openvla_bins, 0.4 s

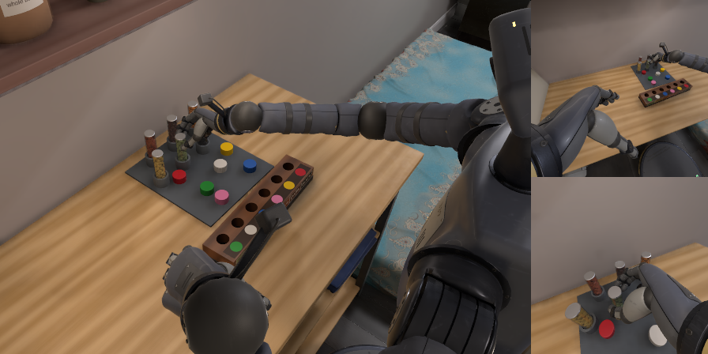R -212 -97 1215, -69 61 39, -24 -70 67, 37, tips 15 21 124, 24 73 125, 6 72 125, -10 40 67, -21 39 60. L -51 138 625, 31 35 88, 81 39 -44, 96, tips 15 12 123, 21 -106 124, 4 -106 125, -13 -107 122, -28 -104 102. Base. Camera 907, 5 -70 -71

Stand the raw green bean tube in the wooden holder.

128 128 128 128 128 128 23 129 134 127 127 126 127 128 127 128 129 128 126 129 128 126 128 128 128 128 128 128 255 128 128 128 128 128 128 128 128 128 128 128 128 128 128 128 128 128 128
